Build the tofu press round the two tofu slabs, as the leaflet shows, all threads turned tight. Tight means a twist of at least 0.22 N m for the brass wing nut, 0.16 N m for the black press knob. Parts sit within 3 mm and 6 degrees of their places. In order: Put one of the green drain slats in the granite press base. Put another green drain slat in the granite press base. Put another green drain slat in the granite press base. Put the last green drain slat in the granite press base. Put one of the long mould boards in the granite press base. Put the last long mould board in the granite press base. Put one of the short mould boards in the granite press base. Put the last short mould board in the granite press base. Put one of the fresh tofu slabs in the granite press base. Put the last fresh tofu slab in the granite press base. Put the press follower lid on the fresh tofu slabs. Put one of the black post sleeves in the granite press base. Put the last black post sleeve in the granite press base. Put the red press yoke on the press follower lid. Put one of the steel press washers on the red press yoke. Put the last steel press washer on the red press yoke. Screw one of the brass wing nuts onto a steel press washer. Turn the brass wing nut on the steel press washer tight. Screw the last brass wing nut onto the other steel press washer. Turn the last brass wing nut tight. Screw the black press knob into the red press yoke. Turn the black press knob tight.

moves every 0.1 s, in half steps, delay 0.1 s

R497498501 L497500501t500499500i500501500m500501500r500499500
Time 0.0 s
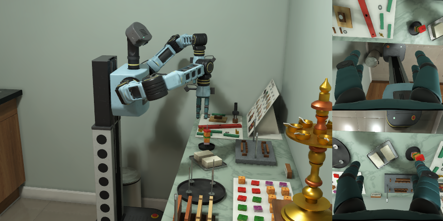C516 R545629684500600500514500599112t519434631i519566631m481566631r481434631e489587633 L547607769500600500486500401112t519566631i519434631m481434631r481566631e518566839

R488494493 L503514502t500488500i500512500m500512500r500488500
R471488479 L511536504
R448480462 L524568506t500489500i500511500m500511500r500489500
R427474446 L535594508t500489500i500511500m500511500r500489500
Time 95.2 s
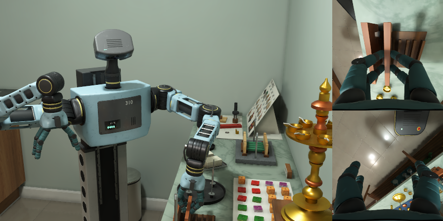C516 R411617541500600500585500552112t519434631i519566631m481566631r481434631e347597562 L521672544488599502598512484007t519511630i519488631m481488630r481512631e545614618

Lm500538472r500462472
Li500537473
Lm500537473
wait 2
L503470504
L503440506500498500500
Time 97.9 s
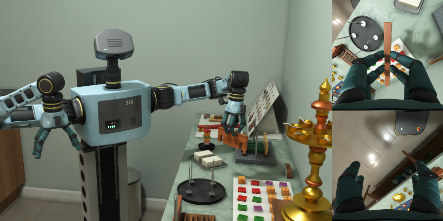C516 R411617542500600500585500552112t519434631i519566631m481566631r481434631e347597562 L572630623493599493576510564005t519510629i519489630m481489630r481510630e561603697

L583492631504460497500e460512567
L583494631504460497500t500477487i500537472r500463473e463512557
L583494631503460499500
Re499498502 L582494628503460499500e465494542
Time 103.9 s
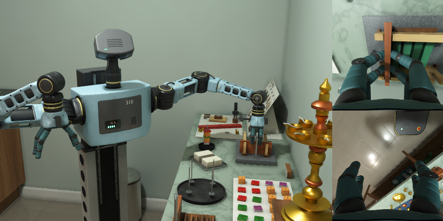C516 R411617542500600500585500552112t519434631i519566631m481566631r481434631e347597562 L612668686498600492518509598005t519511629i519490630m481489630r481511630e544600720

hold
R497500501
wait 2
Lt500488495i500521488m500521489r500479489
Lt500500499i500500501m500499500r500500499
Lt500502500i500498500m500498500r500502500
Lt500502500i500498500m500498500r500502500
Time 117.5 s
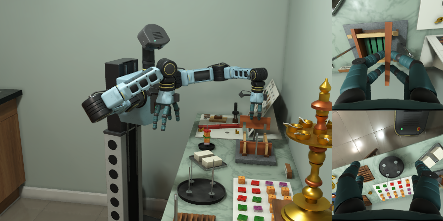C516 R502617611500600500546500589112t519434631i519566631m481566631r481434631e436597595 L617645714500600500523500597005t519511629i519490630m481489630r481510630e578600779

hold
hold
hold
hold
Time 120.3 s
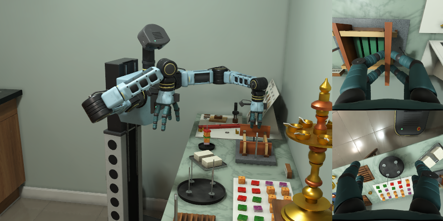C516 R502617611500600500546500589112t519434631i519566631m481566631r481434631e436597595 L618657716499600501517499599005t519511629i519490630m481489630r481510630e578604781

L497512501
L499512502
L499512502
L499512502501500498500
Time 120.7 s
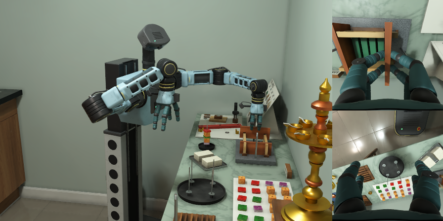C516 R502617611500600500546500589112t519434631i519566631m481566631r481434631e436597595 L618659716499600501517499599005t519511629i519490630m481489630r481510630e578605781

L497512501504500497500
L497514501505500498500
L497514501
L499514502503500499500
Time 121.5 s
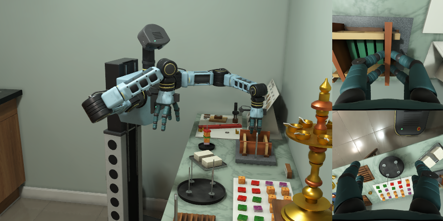C516 R502617611500600500546500589112t519434631i519566631m481566631r481434631e436597595 L618664716500600504517496598005t519511629i519490630m481489630r481510630e578607780

L498512503495500502500
L498514503
L498514503
L499510502498500499500
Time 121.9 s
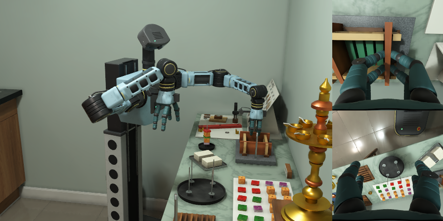C516 R502617611500600500546500589112t519434631i519566631m481566631r481434631e436597595 L618667716499600501517499599005t519511630i519490630m481489630r481510630e578608781

hold
hold
hold
L499500502
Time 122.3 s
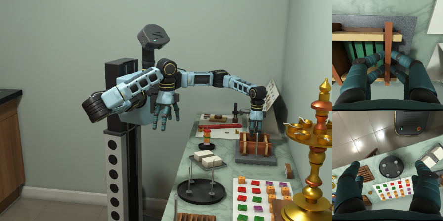C516 R502617611500600500546500589112t519434631i519566631m481566631r481434631e436597595 L618668716500600501517499599005t519511630i519490630m481489630r481510630e578608781

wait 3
Lt500488495i500521489m500522488r500478488
Lt500500499i500500499m500500501r500501500
Lt500502500i500498500m500498500r500502500
Lt500504500i500496500m500496500r500504500
Lt500510500i500489500m500489499r500511500
Lt500525501i500475500m500475500r500525500
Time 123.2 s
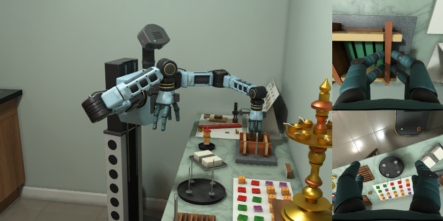C516 R502617611500600500546500589112t519434631i519566631m481566631r481434631e436597595 L618668716500600501517499599011t519514630i519487631m481486631r481513631e578608781

Lt500521501
Lm500485500
Li500493500
hold
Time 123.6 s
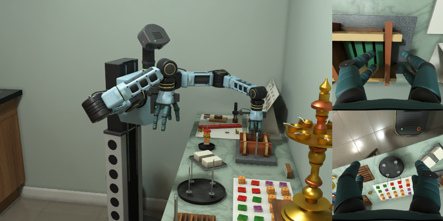C516 R502617611500600500546500589112t519434631i519566631m481566631r481434631e436597595 L618668716500600501517499599056t519537631i519465631m481464631r481536631e578608781

L497484501r500501500
L497456501
L499420502
L499386502
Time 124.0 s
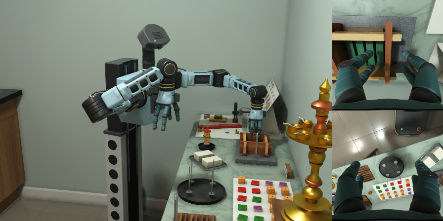C516 R502617611500600500546500589112t519434631i519566631m481566631r481434631e436597595 L618666716500600501517499599059t519538631i519462631m481463631r481538631e578608781

L492376498500508500500
L480386487500520500500e501450482
L465422473500540500500e501464482
L447468459502562501500
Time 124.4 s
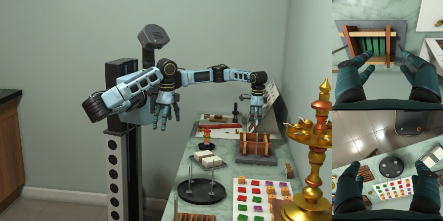C516 R502617611500600500546500589112t519434631i519566631m481566631r481434631e436597595 L617647715500600500521500598059t519538631i519462631m481462631r481538631e578601781

L435506452502576501500
L429526447499584502500
L427532446499586502500
L426532445499586502500
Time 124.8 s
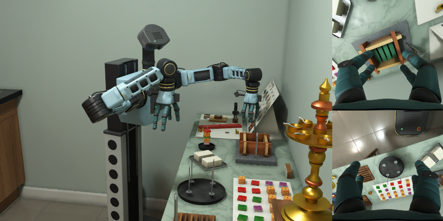C516 R502617610500600500546500589112t519434631i519566631m481566631r481434631e436597595 L607644707500600501558499581059t519538631i519462631m481462631r481538631e578599777

L426530445500584500500
L427530446499584502500
L427532446497584501500
L427532446499586502500
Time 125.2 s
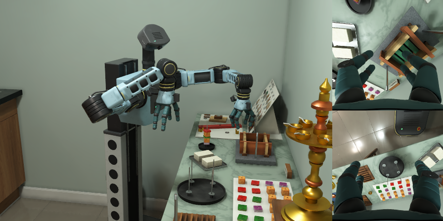C516 R502617611500600500546500589112t519434631i519566631m481566631r481434631e436597595 L595650697500600501590499543059t519538631i519462631m481462631r481538631e579601772

L427532446499586502500
L427532446499586502500
L427534446497584501500
L427536446497584501500
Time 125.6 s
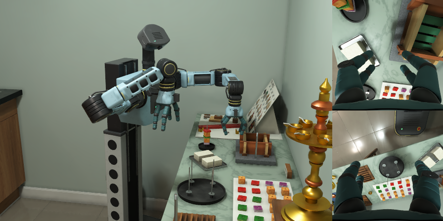C516 R502617610500600500546500589112t519434631i519566631m481566631r481434631e436597595 L583655687500600501600500492059t519538631i519462631m481462631r481538631e580604763

L427538446497584501500
L427540446500586500500
L429540447500584500500e487512433
L431540448499582502500
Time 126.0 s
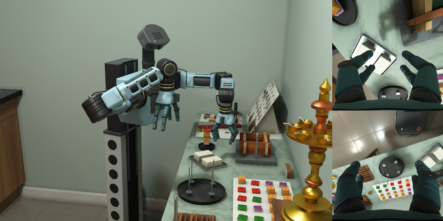C516 R502617610500600500546500589112t519434631i519566631m481566631r481434631e436597595 L570662677500600501583500445059t519538631i519462631m481462631r481538631e579607753

L438536456497574501500
L447528464497560501500
L465520476498542499500
L481510489
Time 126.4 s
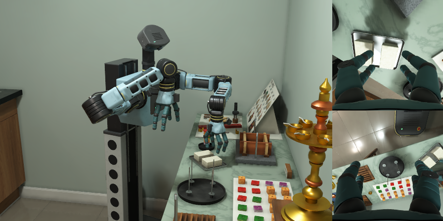C516 R502617610500600500546500589112t519434631i519566631m481566631r481434631e437597595 L560668669500600501551500414059t519538631i519462631m481462631r481538631e577609743

hold
L497500501499502502500
hold
hold
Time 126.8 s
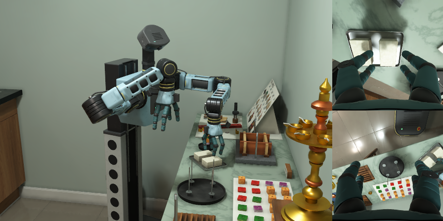C516 R502617610500600500546500589112t519434631i519566631m481566631r481434631e437597595 L557670667500600500542500409059t519538631i519462631m481462631r481538631e576610741

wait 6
L500498504
hold
hold
L501500503
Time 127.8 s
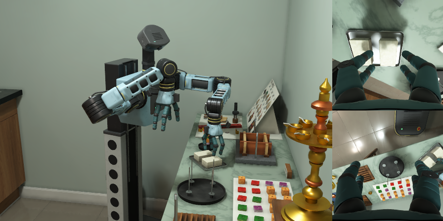C516 R502617610500600500546500589112t519434631i519566631m481566631r481434631e437597595 L557670667499600500542500409059t519538631i519462631m481462631r481538631e576610741

hold
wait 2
L501514503
L502528501
L502540501500502500500
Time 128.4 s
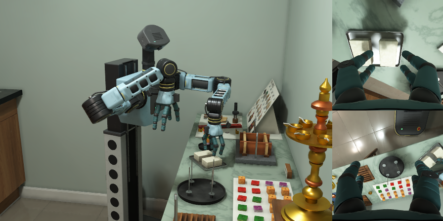C516 R502617610500600500546500589112t519434631i519566631m481566631r481434631e437597595 L557670667499600500542500409059t519538631i519462631m481462631r481538631e576610741

L502544501
L499542502
L499536502
L498524503
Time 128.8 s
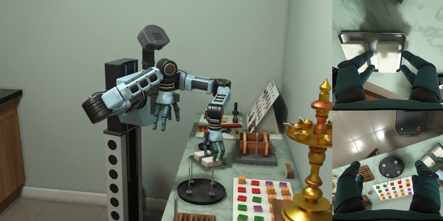C516 R502617610500600500546500589112t519434631i519566631m481566631r481434631e437597595 L558678666499600501541501409059t519538631i519462631m481462631r481538631e575614740

L501512503498500499500
L501502503
hold
hold
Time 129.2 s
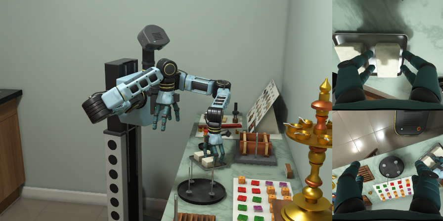C516 R502617610500600500546500589112t519434631i519566631m481566631r481434631e437597595 L558681667500600500541500409059t519538631i519462631m481462631r481538631e575615740

Lt500495500i500510500m500505500r500490500
hold
Lt500495500i500505500m500505500r500495500
Lt500495500i500499500m500505500r500501500
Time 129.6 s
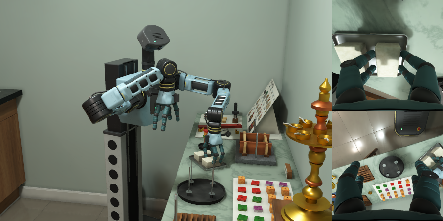C516 R502617610500600500546500589112t519434631i519566631m481566631r481434631e437597595 L558681667500600500541500409049t519534631i519468631m481466631r481532631e575615741

Lt500499500m500505500r500501500
Lt500499500i500504500m500502500r500497500
Lt500496499i500509499m500506499r500492499
hold
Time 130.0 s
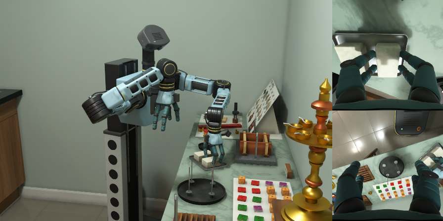C516 R502617610500600500546500589112t519434631i519566631m481566631r481434631e437597595 L558681667500600500541500409048t519532631i519468631m481468631r481532631e575615741

hold
Li500506499
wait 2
L501470503
L504440505500502500500
L520412513500506500500
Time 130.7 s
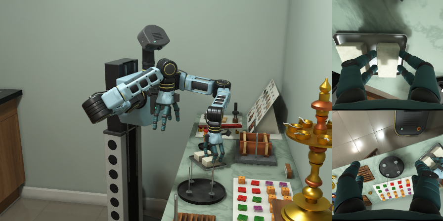C516 R502617610500600500546500589112t519434631i519566631m481566631r481434631e437597595 L558679667500600500541500409044t519530630i519470631m481470631r481530631e575615741

L539402524500512500500
L565406536500520500500
L582418546500524500500
L591428551500528500500
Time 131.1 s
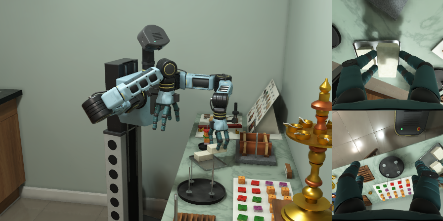C516 R502617610500600500546500589112t519434631i519566631m481566631r481434631e437597595 L566663671500600500534500406043t519530630i519471631m481470631r481529631e577608745

L594432553500528500500
L597436552501530498500
L598440555501530498500
L599442556501530498500
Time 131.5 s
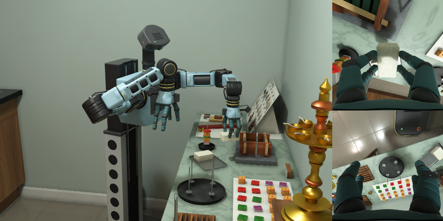C516 R502617610500600500546500589112t519434631i519566631m481566631r481434631e437598595 L582652679500600500517500401043t519530630i519471631m481470631r481529631e579603755

L599450556500530500500
L601470557501530498500
L602496555501530498500
L600528554501530498500
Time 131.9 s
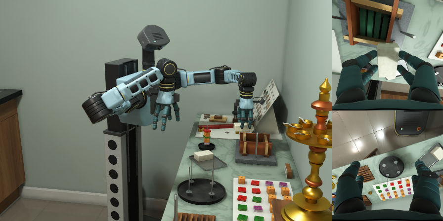C516 R502617610500600500546500589112t519434631i519566631m481566631r481434631e436598595 L599644689500600500499500400043t519530630i519471631m481470631r481529631e580600761

L591552551500528500500
L568566538501522498500
L543566526501514498500
L518548512
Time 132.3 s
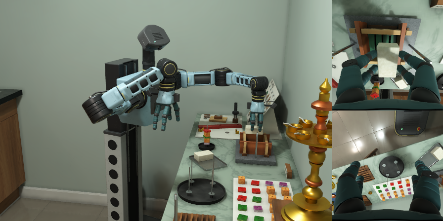C516 R502617611500600500546500589112t519434631i519566631m481566631r481434631e436598595 L614653696499600500484500401042t519530630i519471631m481470631r481529631e580603765

hold
hold
hold
hold
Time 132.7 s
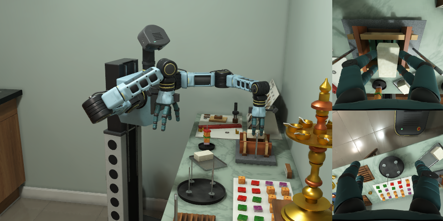C516 R502617610500600500546500589112t519434631i519566631m481566631r481434631e436598595 L616657697500600501482501402042t519530630i519471631m481470631r481529631e580606765

Lt500498500
hold
hold
L497498501
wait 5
L500500504
L503504506
L503510506
L502514505497500501500
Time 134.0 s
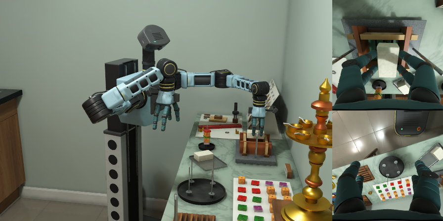C516 R502617610500600500546500589112t519434631i519566631m481566631r481434631e436598595 L616658697500600501482501402042t519530631i519471631m481470631r481529631e580606765

L499518506493500501500
L499520506489500503500
L500522509485500503500
L500522509485500503500
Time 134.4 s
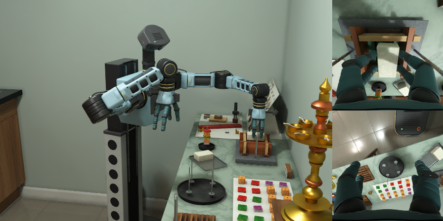C516 R502617610500600500546500589112t519434631i519566631m481566631r481434631e436598595 L616661698499600498482497402042t519530631i519471631m481470631r481529631e580607767

L500522509485500503500
L501520507485500503500
L499520506485500503500
L499518506487500502500
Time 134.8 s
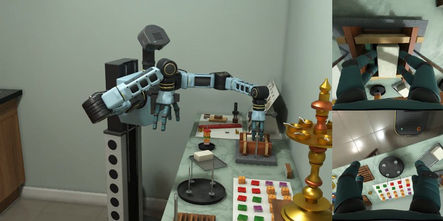C516 R502617611500600500546500589112t519434631i519566631m481566631r481434631e436598595 L616665699498599489482488402042t519530631i519471631m481470631r481529631e580610772

L500516504
L500514504
hold
hold
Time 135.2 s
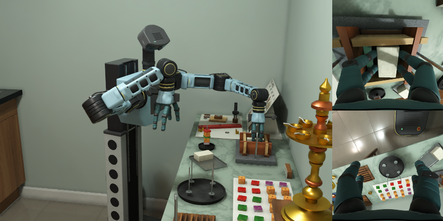C516 R502617611500600500546500589112t519434631i519566631m481566631r481434631e436598595 L617668699497599483482483403042t519530631i519471631m481470631r481529631e579612775

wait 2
Lt500499500i500502500m500502500r500498500
Lt500499500i500499500m500499500r500501500
Lt500502500i500498500m500498500r500502500
Lt500505500i500496500m500496500r500504500
